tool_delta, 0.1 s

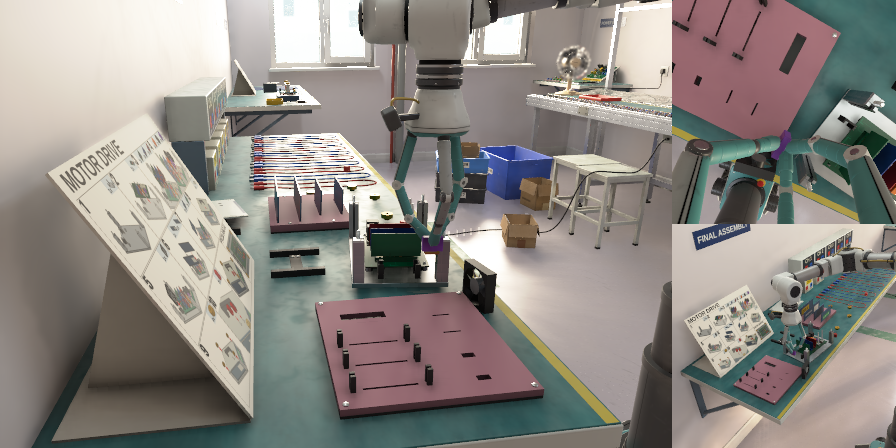R 131 255 699, 0 100 -1, -10 1 99, 2, tips 0 -10 197, 2 5 198, -4 5 197. Base. Camera 361, 0 32 95, 100 1 0

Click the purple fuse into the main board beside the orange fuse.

R502561490500500503550t500531485i464475475m537476476 B500500500
